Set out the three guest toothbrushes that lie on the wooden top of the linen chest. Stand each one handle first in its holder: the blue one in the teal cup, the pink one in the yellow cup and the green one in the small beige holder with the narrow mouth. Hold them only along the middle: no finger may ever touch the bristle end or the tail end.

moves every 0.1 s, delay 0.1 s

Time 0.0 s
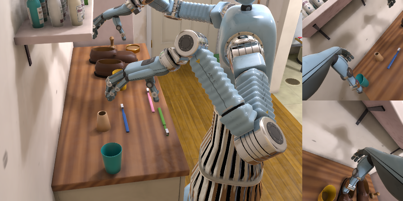C534 R453622555500600500402500519108t516523626i525655627m507655627r489656622l472656603e527608607 L486623438500600500598500481108t516477626i525345627m506345627r489344622l472344603e563621384

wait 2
R500501500e502499500 L500501500e503499500
Re504496501 Le505497501
Re505494501 Le507495501
Re506493501 Le508494501
Re507492501 Le509493502
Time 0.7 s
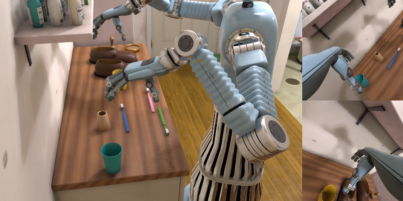C534 R453622555500600500402500519108t516523626i525655627m507655627r489656622l472656603e528607607 L486623438500600501598500481108t516477626i525345627m506345627r489344622l472344603e565620385

Re507492501 Le510493503
Re507492501 Le510493503
Re506492500 Le509493503
Re505492500 L501499501e508493502
R500499500e504494500 Le506494502
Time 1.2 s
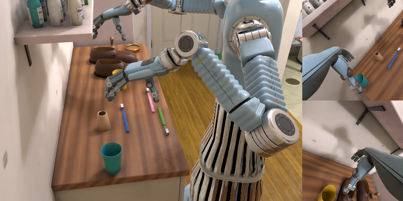C534 R453622555500600500402500519108t516523626i525655627m507655627r489656622l472656603e531602607 L486623438500600500598500481108t516477626i525345627m506345627r489344622l472344603e570616386

Re503496500 L500499500e504496501
hold
R501500501
hold
hold
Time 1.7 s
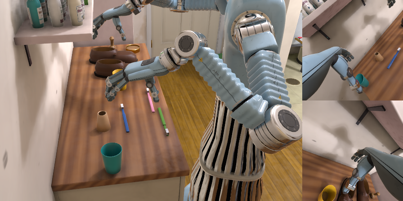C534 R453622555500600500402500519108t516523626i525655627m507655627r489656622l472656603e533600607 L486623438500600500598500481108t516477626i525345627m506345627r489344622l472344603e572614386

R500499500
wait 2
Lr500512503l500503502
Lr499548501l502530515
Li501500500r500578477l507571508
Lr502573450l509586472
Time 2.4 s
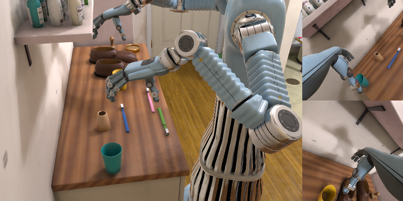C534 R453622555500600500402500519108t516523626i525655627m507655627r489656622l472656603e533600607 L486623438500600500598500481108t516477626i525345627m506345627r488364626l473354610e572614386

Lr502540454l504557448
Lr501511478l502520459
Lr501501496l500501480
Lt500501499r501501497l501501493
L500500501t500496501i500506500m500506500r500501495l501500495
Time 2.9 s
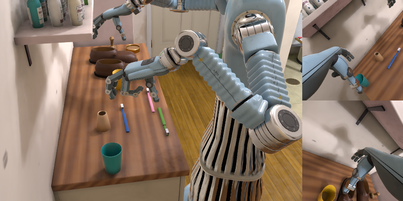C534 R453622555500600500402500519108t516523626i525655627m507655627r489656622l472656603e533600607 L486623438500600500598500481108t516477627i526345627m506345627r490436576l479439566e572614386

L497500506500498500500t500488500i500512500m500512500
L491500512500497499500i500512500m500512500
L478502519500495498500t500491500i500512500m500512500r500500499
L466505524500494498500t500490501i500512500m500512500
L459507525499494499500t500492501i500512500m500512500e447476506
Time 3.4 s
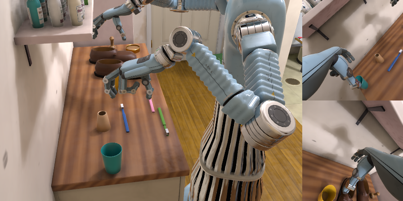C534 R453622555500600500402500519108t516523626i525655627m507655627r489656622l472656603e533600607 L479624445503600500599497487087t516465627i526362627m506361627r490437572l479439562e558605386

L457509524500494499500i500512500m500512500e446487514
L457512525501494499500t500495499i500512500m500512500e447503522
L459515527501494499500t500493500i500512500m500512500e449518530
L467520532500494499500t500489500i500512500m500512500e454524534
L478525538500494499500t500489500i500505500m500505500
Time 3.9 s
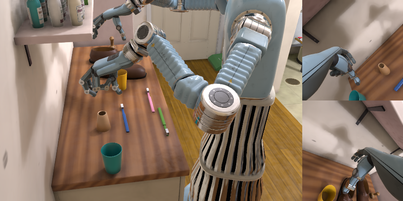C534 R453622555500600500402500519108t516523626i525655627m507655627r489656622l472656603e533600607 L457631458507600500600493498056t516454628i526381627m506381627r491437572l479439562e529607399

L491528541500494500500t500489499i500505500m500505500
L503529542500494501500t500489499i500503500m500504500
L512530541500495501500t500489499
L517530539501495501500t500498500i500503500r500500499
L521532535501495500500t500494500i499506499m500505499r500500497l501500498
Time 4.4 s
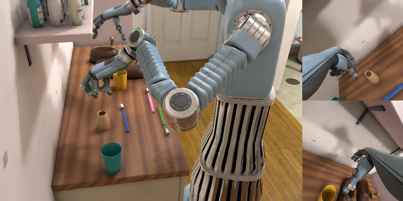C534 R453622555500600500402500519108t516523626i525655627m507655627r489656622l472656603e533600607 L456647480507600500599493509032t516437627i526388627m506389627r491437572l479439562e518622417

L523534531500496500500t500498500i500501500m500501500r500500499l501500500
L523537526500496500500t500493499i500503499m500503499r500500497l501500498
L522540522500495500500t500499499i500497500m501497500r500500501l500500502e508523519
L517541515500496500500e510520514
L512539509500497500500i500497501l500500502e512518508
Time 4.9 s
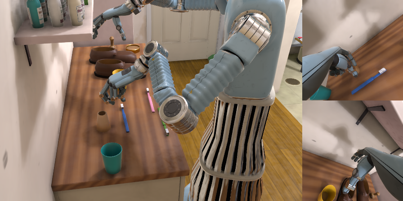C534 R453622555500600500402500519108t516523626i525655627m507655627r489656622l472656603e533600607 L468667494507600501598493519025t516432626i525391627m507390627r491437571l479439562e521636429

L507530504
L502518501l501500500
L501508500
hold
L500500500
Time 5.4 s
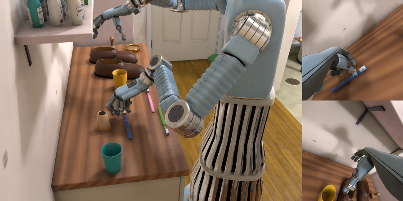C534 R453622555500600500402500519108t516523626i525655627m507655627r489656622l472656603e533600607 L471678496507600501598493521028t516433626i525389628m507389627r491437572l479439563e524640430

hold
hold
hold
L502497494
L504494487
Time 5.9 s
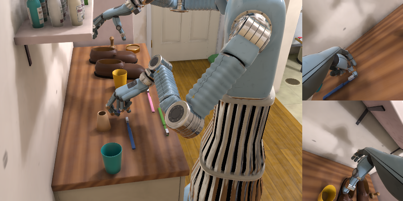C534 R453622555500600500402500519108t516523626i525655627m507655627r489656622l472656603e533600607 L470679496507600501598493520028t516433626i525389628m507389627r491437572l479439563e524640430

L507491476
L510491467500499500500
L511497463e517487465
L510505466
L507508478
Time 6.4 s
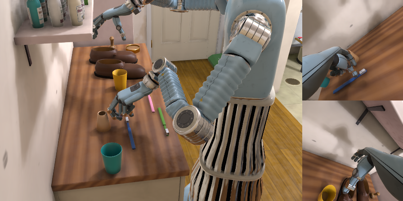C534 R453622555500600500402500519108t516523626i525655627m507655627r489656622l472656603e533600607 L474675482506600502598493521028t516433626i525389628m507389627r491437572l479439563e530635417

L504509490
L501506497
hold
hold
hold
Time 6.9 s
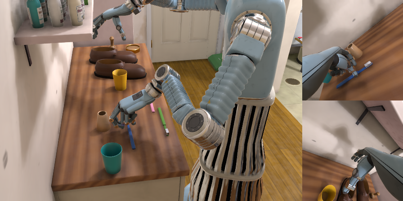C534 R453622555500600500402500519108t516523626i525655627m507655627r489656622l472656603e533600607 L476679476507600501597493521028t516433626i525389628m507389627r491437572l479439563e535634411

hold
L502502496
L503504491
L504506489
L504508490
L503511494500500499500
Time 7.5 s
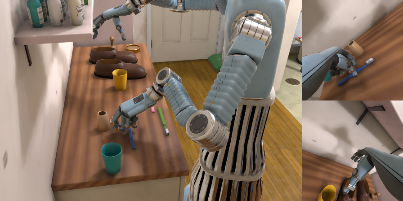C534 R453622555500600500402500519108t516523626i525655627m507655627r489656622l472656603e533600607 L478681472507600501597493521028t516433626i525389628m507389627r491437572l479439563e538633408

L501511498t500498502i500504500m500504501
L500509500t500496501
L501508500t500496501i500502500m499502500r500500499
Lt500495499i500503500m499503499r500500496l501500497
Lt500492499i500504500m500504499r500501496
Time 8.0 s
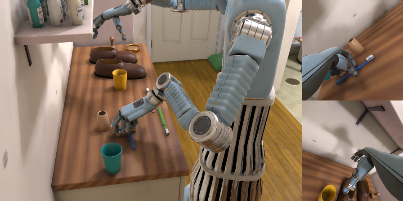C534 R453622555500600500402500519108t516523626i525655627m507655627r489656622l472656603e533600607 L477684471506600502597494521020t516429628i525392626m507392627r491437572l479439562e539633407

Lt500492498i499505500m500505499r500500496l501500496
Li499505500r499500496l501500497
Lt501492496i499509500m500508499r499500496l501500497
Lr499500496l500500497
Li500507500r500500496l500500497
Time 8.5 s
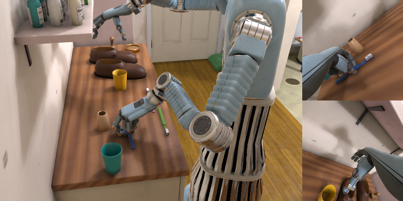C534 R453622555500600500402500519108t516523626i525655627m507655627r489656622l472656603e533600607 L477684471507600502597493521008t516423626i525398626m507398626r491438565l479439556e539633407

Lr500500496l500500497
Lm499504499r500500496l500500497
L502505500
L502498500500500499500r499499498l500499498
L501488499502500500500
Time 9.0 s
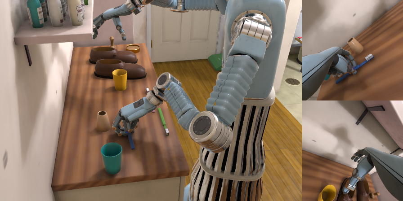C534 R453622555500600500402500519108t516523626i525655627m507655627r489656622l472656603e533600607 L477684471507600502597493521008t516423626i526399626m506398626r491439560l478438552e539633407

L497470495506498501500e499484488
L492456490510496502500r500498499l501500499e499475482
L487451484513495504500e504469476
L483453478515494504500
L479456473516494504500r499498499
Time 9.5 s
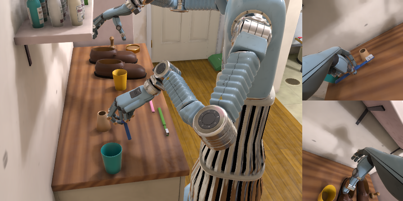C534 R453622555500600500402500519108t516523626i525655627m507655627r489656622l472656603e533600607 L473665467502598519596493526008t516423626i526399627m506398626r491437558l478437551e540624400

L476459470515494505500
L475463466514494506500
L476466464515494506500
L478468462516494507500
L480470461516494508500
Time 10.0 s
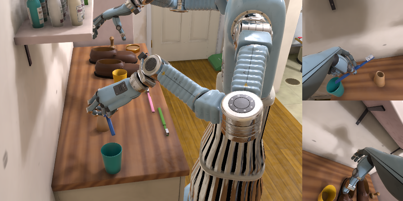C534 R453622555500600500402500519108t516523626i525655627m507655627r489656622l472656603e533600607 L459643450490588546594492535008t516423626i526399627m506398626r490435557l478437551e551605388

L485474463516493508500
L491479466516493508500
L499485470516493509500
L506490473515492510500e534523502
L513497477515492510500e538529506
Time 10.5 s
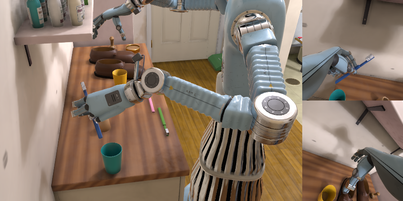C534 R453622555500600500402500519108t516523626i525655627m507655627r489656622l472656603e533600607 L453631433471568568590494544008t516423626i526399627m506398626r490435557l478437551e566604384

L518503481516493510500e540536512
L521507485516493510500
L523510488515493510500
L522511492514493511500
L520511496514494511500
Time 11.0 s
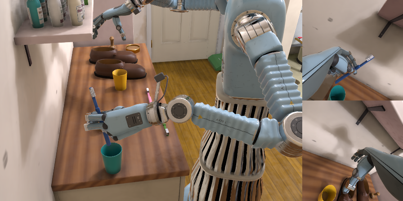C534 R453622555500600500402500519108t516523626i525655627m507655627r489656622l472656603e533600607 L463632423451539578584497555008t516423626i526399627m506398626r490435557l478437551e588622391

L515510499513494511500
L511509500512494510500
L506506501509496507500
L502503501505498504500
L500501500503499502500
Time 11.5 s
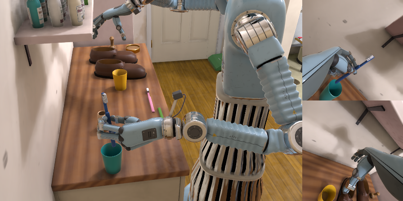C534 R453622555500600500402500519108t516523626i525655627m507655627r489656622l472656603e533600607 L469635423439513578578499562008t516423626i526399627m506398626r490435557l478437551e600639408

L500500500501500501500
hold
hold
hold
L500507501
L499515501
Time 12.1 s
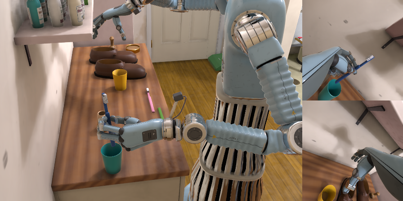C534 R453622555500600500402500519108t516523626i525655627m507655627r489656622l472656603e533600607 L469635423438511578578499562008t516423626i526399627m506398626r490435557l478437551e601641409

L499523502t502492498i499506498m500505499
L499529502
L500532502
L500532501
L501530500
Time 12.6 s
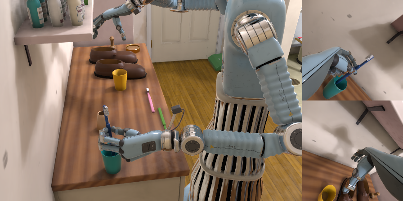C534 R453622555500600500402500519108t516523626i525655627m507655627r489656622l472656603e533600607 L468648423438511578578499562008t516423627i526399626m507399627r490435557l478437551e600643412

L501527499
L501520499
L500512500
hold
L500501500
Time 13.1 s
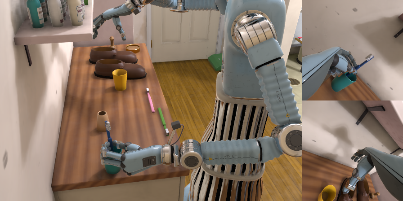C534 R453622555500600500402500519108t516523626i525655627m507655627r489656622l472656603e533600607 L468661423438511578578499562008t516423627i526399626m507399627r490435557l478437551e599645413

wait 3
Rr500498501
Rr499479504l501490507
Rr500433491l504453517
Ri501500500r501420466l508418496
Rr501440449l507423460
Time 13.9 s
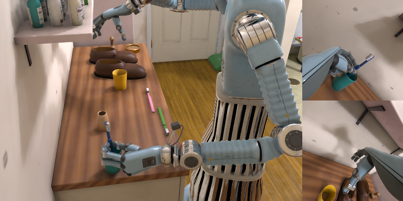C534 R453622555500600500402500519108t516523626i525655627m507655627r488624626l473638614e533600607 L468661423438511578578499563008t516423627i526399626m507399627r490435557l478437551e599645413

Rr501475465l504458445
Rr501493482l500489464
Rt500499500l501499487
Lr500499500
R503501499500499500500t500512501i500488500m500488500r501499498l501500498 Lt501496498i499503499m500502499r501500500l499500500
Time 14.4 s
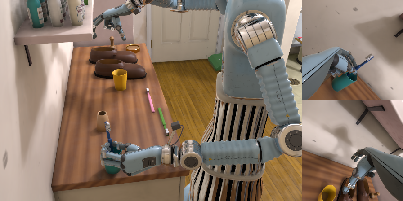C534 R453622555500600500402500519108t516522627i526655627m507655627r490564574l479561564e533600607 L468661423438511578578499563008t516423627i526399626m507399627r490435557l478437551e599645413

R507504496500498499500t500522501 L501499500t500499500i500501500m500501500
R513510492500497499500i500488500m500488500 L501499499t500504500i500498500m500498500r499500500l501500500
R520519488500496498500i500488500m500488500l501500500 L501500499t500505500i500496500m500496500r499500500l501500500
R525525486500495498500t500502500i500488500m500488500 L501500499t500506501i500491500m500491500r499500502l501501503
R527527484499494498500i500488500m500488500 L501500499t500507499m500492500r500503505l501500504
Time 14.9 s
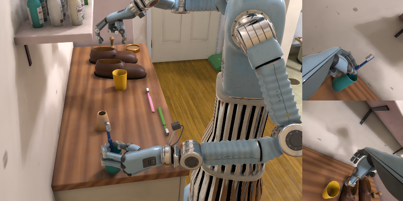C534 R460628551502600500401502514079t516541630i526636627m506636627r491563572l479560563e536605609 L469661423438511578578499563016t516428627i525396626m507396627r490435558l478437551e599644413

R528528484499495498500t500503498i500488500m500488500 L503498497t499508500r500500506l502501507
R528528483500495497500t500508500i500488500m500488500 L506497494t500503500i500498501r500500504l501500503
R529527482500495497500t500512500i500488500m500488500 L510490490t500499501m500500501r500500508l502502505
R529528483500494497500t500512500i500489500m500489500e509514500 L513479486t501497499l501501504
R529527484500494498500t500512499i500495500m500495500e510514500 L515472484t501497497r500500506l501501504
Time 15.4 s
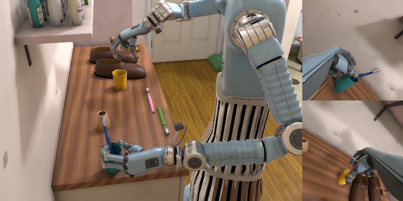C534 R476643542506600500400506504049t516551628i526617627m506617627r491563572l480560563e541614609 L472658419438511578578499563029t516434628i526389627m507389627r491437567l479440559e603639409

R528527484500495499500t500512499i500496500m500496500e510517499 L517470482t500500499
R528528483500495500500t501500500i500499500m500499500e511520498 L517471482t500500499l501500501
R528529483499495500500t500503500i499495499m500495499r499500498l500500499e512520497 L515472483
R526531485499494499500t500505499i500499500m500499500r499500499l501500500 L512477487
R522535488500494499500t500505499 L508485491500501501500
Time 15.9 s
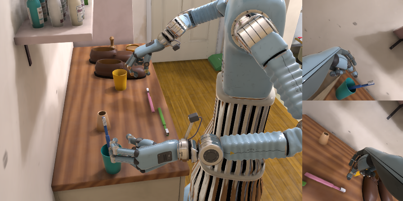C534 R491658533507600500400507494033t516561627i525610627m506610627r491563571l479561562e547624608 L480642410438512578578499563028t516433626i526389627m507389628r491437571l479440562e612625401

R516536491500494500500t500504499l501500501 L504492495
R510536494500495500500
R505531497500497500500 L501500500
R502521499
R501511500
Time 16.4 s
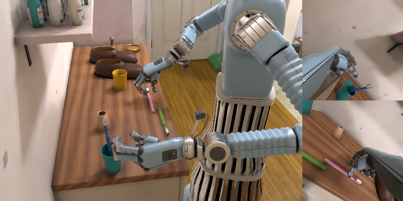C534 R497676529507600501401507485027t516567626i526611627m506611627r490563572l479560563e555632607 L482639408439511578579499562028t516433626i526389627m507389628r491437571l479440562e612622400

R500504501
hold
hold
hold
hold
R500504499500499500500e498498500
